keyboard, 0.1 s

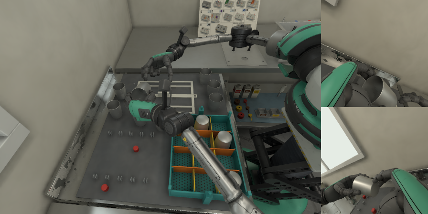R -37 403 515, -4 30 -95, -98 -18 -2, 81, tips 15 -1 124, 24 94 126, 6 95 125, -10 40 66, -21 39 60. L -98 405 429, -9 32 94, 99 -8 12, 51, tips 15 -12 125, 24 -78 125, 7 -78 125, -10 -42 56, -22 -42 51. Base. Camera 624, -5 74 67, 100 7 0

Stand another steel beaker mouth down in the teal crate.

R> a6 r7 w4 k4 e1 x1 L> d8 r7 w6 i4 l1 x15
